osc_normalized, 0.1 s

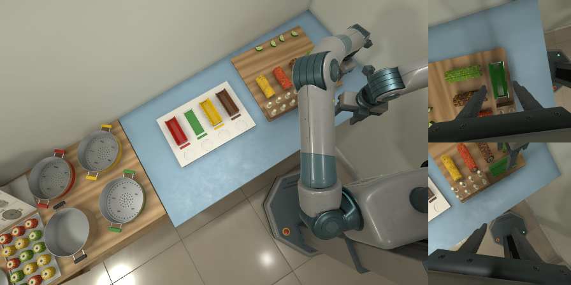R 364 20 250, 0 0 -100, -45 -89 0, 72. L 604 -82 106, 0 0 -100, -99 -14 0, 76. Base. Camera 187 499 1086, 26 -1 -96, -27 -96 -7

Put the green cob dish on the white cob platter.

[0.000, 0.000, 0.000, 0.000, 0.000, 0.000, -0.13, 0.003, 0.003, -0.056, 0.000, 0.000, 0.000, -0.19, 0.000, 0.000, 0.000]
